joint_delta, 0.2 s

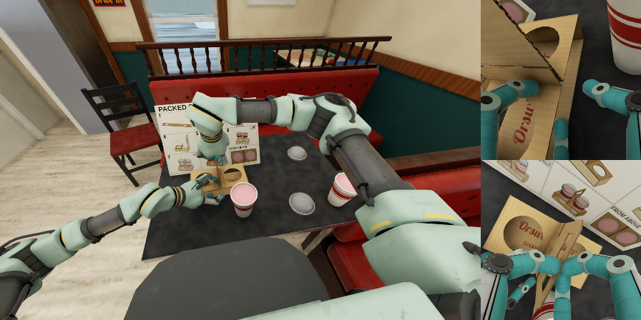R joints 93 14 -86 103 -146 114 -43, 527 3 167, 37 0 -93, 6 -100 2, 0, tips 0 -8 132, 6 5 132, -5 5 132. L joints 47 42 -69 122 -151 53 -79, 470 21 41, 42 -69 -59, -82 -57 9, 56, tips 0 36 146, 30 -19 147, -31 -18 147. Torso joints 346. Base. Camera 105 -13 564, 70 -12 -71, -17 -99 0

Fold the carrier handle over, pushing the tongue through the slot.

R500500501499501499500501t500499500i501500500m499500500 L497503500503499499501510t500500500i504503500m487496501 B500500500
